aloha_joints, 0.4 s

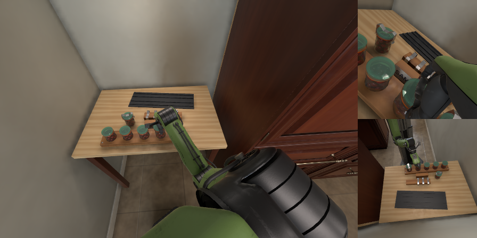R joints 12 7 111 -87 19, 531 -202 102, 2 8 -100, 96 -29 -1, 39, tips 13 10 124, 16 83 125, 6 45 63, -10 43 55. Torso joints 808. Base. Camera 114 -44 698, 52 -36 -77, -57 -82 0
[0.208, 0.121, 1.939, -1.512, 0.339, 0.40, 0.013, 0.010, 0.124, 0.016, 0.083, 0.125, 0.006, 0.045, 0.063, -0.010, 0.043, 0.055, 0.808, 0.000, 0.000, 0.000]

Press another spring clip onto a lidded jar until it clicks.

[0.196, 0.120, 1.924, -1.485, 0.340, 0.25, 0.017, 0.044, 0.118, 0.019, 0.051, 0.119, 0.006, 0.044, 0.063, -0.010, 0.042, 0.056, 0.808, 0.000, 0.000, 0.000]
